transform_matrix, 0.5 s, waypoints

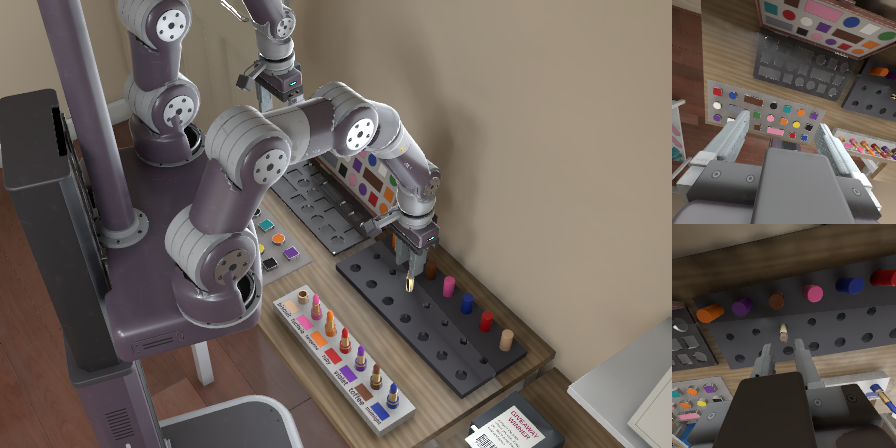R 448 -51 95, -1 0 -100, 28 -96 0, 30. L 294 276 254, 1 0 -100, 35 -94 0, 94. Base. Camera -28 -1000 1260, 23 67 -71, 94 -33 -1
right matrix: 0.960 0.278 -0.013 0.448 0.278 -0.961 -0.003 -0.051 -0.014 -0.001 -1.000 0.095; gripper: 0.030
left matrix: 0.938 0.346 0.006 0.294 0.346 -0.938 0.000 0.276 0.006 0.002 -1.000 0.254; gripper: 0.094
base: 0.000 0.000 0.000

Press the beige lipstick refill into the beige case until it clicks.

right matrix: 0.961 0.278 -0.005 0.454 0.278 -0.961 0.001 -0.050 -0.005 -0.002 -1.000 0.093
left matrix: 0.941 0.338 0.012 0.294 0.338 -0.941 -0.002 0.275 0.010 0.006 -1.000 0.254
